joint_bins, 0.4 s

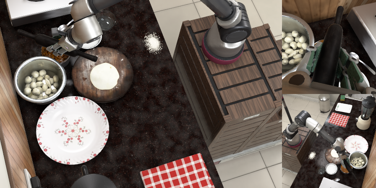R joints 10 31 91 145 -30 55, 946 -209 126, 45 -36 -81, -62 -78 0, 45. Camera 1012 691 1661, -19 -36 -91, -95 31 7

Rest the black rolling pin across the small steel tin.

129 132 128 125 131 131 68
